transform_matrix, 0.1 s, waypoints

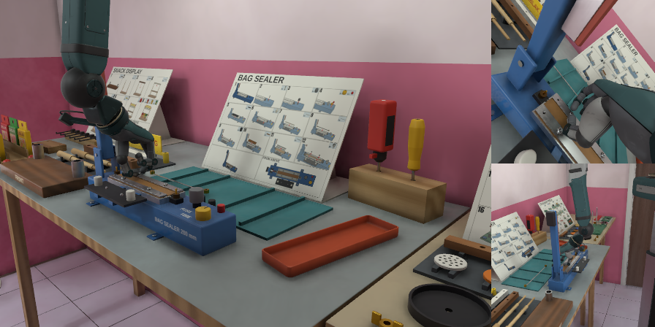R 401 -280 868, 0 -6 -100, 79 -61 4, 2, tips 17 34 106, 20 60 108, 7 44 70. Base. Camera -498 -459 1138, 96 -5 -26, -6 -100 -1
matrix: 0.609 0.793 0.002 0.401 0.792 -0.608 -0.064 -0.280 -0.050 0.041 -0.998 0.868; gripper: 0.002; thumb: 0.017 0.034 0.106; index: 0.020 0.060 0.108; middle: 0.007 0.044 0.070
base: 0.000 0.000 0.000

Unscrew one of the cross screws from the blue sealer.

matrix: 0.621 0.784 0.004 0.401 0.783 -0.619 -0.060 -0.280 -0.044 0.041 -0.998 0.869; gripper: 0.000; thumb: 0.019 0.040 0.104; index: 0.019 0.053 0.106
base: 0.000 0.000 0.001
